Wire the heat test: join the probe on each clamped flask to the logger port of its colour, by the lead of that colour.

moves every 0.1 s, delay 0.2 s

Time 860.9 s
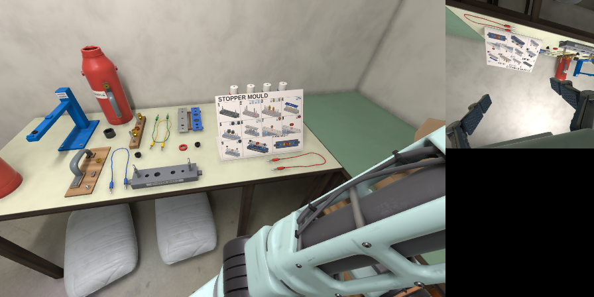C542 R554597310473506596414544473138e548512267 E467542

hold
R500498500
R500493500e500493500
R500487500e502486500
R500481500e502481500
R500477500e497478500
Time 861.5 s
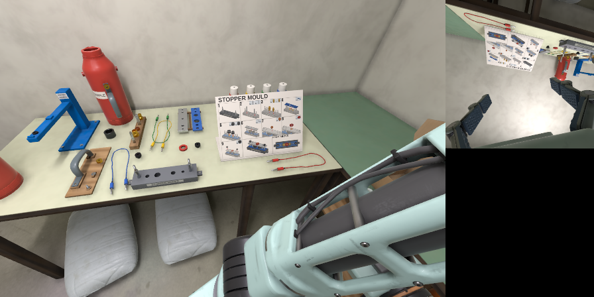C542 R554597310473506596414544473138e547513267 E467542

R500474500e493476500
R500476500e496478500
R500479500e500480500
R500481500e502481500
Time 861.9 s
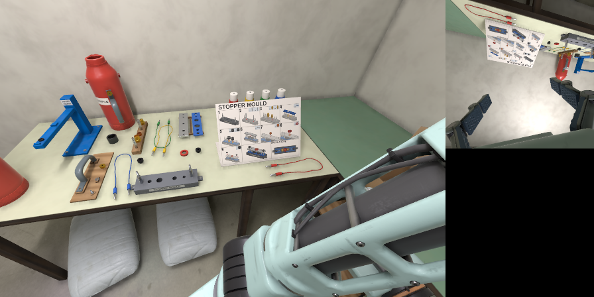C542 R554595310473507596414544473138e546512267 E467542

R500481500e501481500
R500480500e500480500
R500480500e501480500
R500480500e501480500
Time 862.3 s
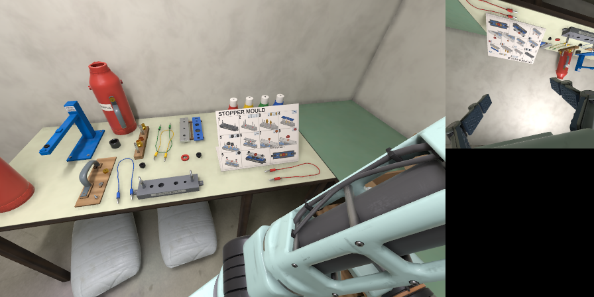C542 R554595310473507596414544473138e545512267 E467542

R500480500e501480500
R500480500e501480500
R500481500e502480500
R500483500e505482500
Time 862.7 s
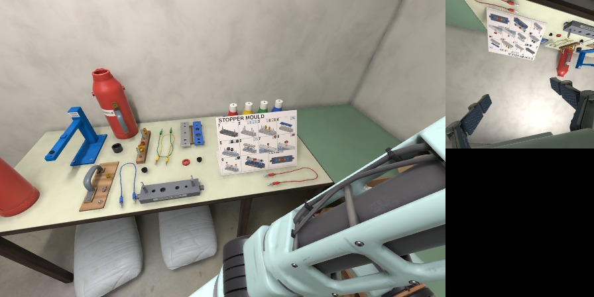C542 R554595310473507596414544473138e545512267 E467542

R500487500e508485499
R500494500e506492499
hold
R500499500
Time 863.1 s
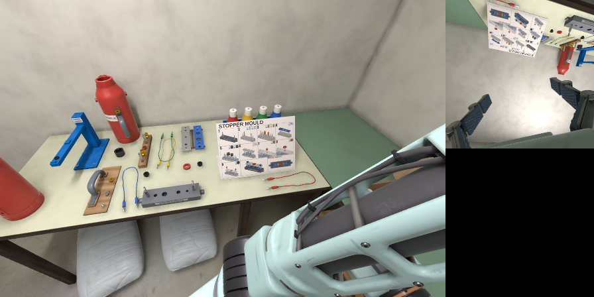C542 R554597310473507596414544473138e547513267 E467542

hold
hold
hold
B503499495
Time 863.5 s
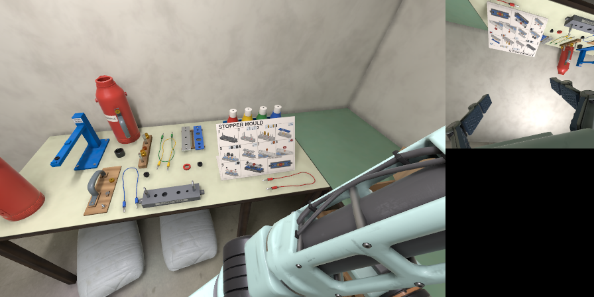C542 R554597310473507596414544473138e548512267 E467542

B508496482
B516492467
B523488452
B528485441
B530483434
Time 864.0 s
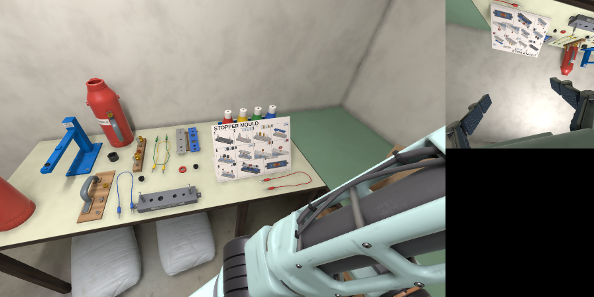C542 R554597310473506596414544473138e547512267 E467542

B532483431
B532483431
B530484437
B525486445
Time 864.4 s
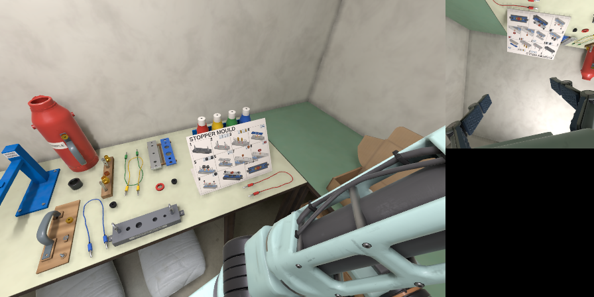C542 R554597310473506596414544473138e547512267 E467542

B520489456
B513493471
B506497487
hold
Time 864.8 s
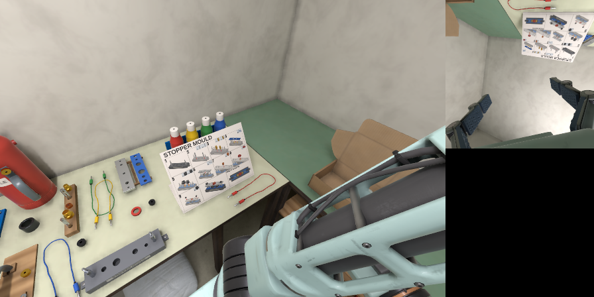C542 R554597310473507596414544473138e547512266 E467542

hold
hold
hold
E501500
